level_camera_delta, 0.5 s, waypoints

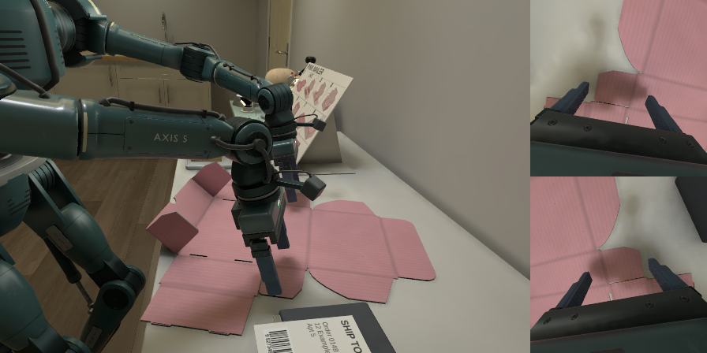R 33 346 473, 27 96 1, -16 6 -99, 100. L 78 346 762, 24 97 -9, -14 -6 -99, 100. Base. Camera 1179, 1 39 92, 100 -3 0

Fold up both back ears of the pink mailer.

R502520500 L504519499500501500500 B500500500
